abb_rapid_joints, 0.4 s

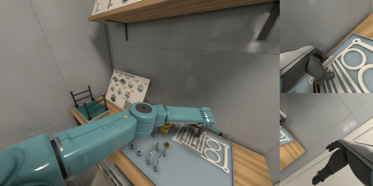R joints 41 75 -8 130 52 -76 39, 522 -375 232, 32 -10 -94, 95 2 32, 96, tips 15 -12 123, 24 105 124, 6 106 125. L joints 92 -6 -95 42 56 -55 56, 692 -38 28, 0 -1 -100, -99 10 0, 37, tips 15 -20 124, 24 -72 125, 7 -73 125. Torso joints 209. Base. Head 34 29. Camera 186 50 508, 73 48 -49, 55 -83 0
T_ROB_R: MoveAbsJ [40.7,74.6,-7.8,129.7,51.7,-75.6,38.7], vmax, fine, tool0;
T_ROB_R: g_MoveTo 96.0;
T_ROB_R: Set_thumb [15.1,-12.0,123.1];
T_ROB_R: Set_index [24.0,105.4,124.4];
T_ROB_R: Set_middle [6.1,106.3,125.3];
T_ROB_L: MoveAbsJ [92.4,-6.4,-94.6,42.3,55.6,-55.3,55.6], vmax, fine, tool0;
T_ROB_L: g_MoveTo 37.3;
T_ROB_L: Set_thumb [15.2,-20.3,124.5];
T_ROB_L: Set_index [23.6,-72.5,125.4];
T_ROB_L: Set_middle [6.5,-72.6,125.3];
Set_torso [209.1];
Set_base [0.0,0.0,0.0];
Set_head [33.7,29.3];

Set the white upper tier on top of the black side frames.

T_ROB_R: MoveAbsJ [40.6,74.7,-7.8,129.7,51.7,-75.6,38.7], vmax, fine, tool0;
T_ROB_R: Set_thumb [15.0,-12.0,123.1];
T_ROB_R: Set_index [23.2,105.7,124.2];
T_ROB_R: Set_middle [6.2,106.3,125.3];
T_ROB_L: MoveAbsJ [92.9,-6.1,-94.3,43.0,55.7,-55.9,55.7], vmax, fine, tool0;
T_ROB_L: g_MoveTo 20.9;
T_ROB_L: Set_thumb [18.2,-53.8,113.3];
T_ROB_L: Set_index [21.7,-54.2,120.4];
T_ROB_L: Set_middle [5.5,-55.3,119.2];
Set_base [0.0,0.1,0.0];
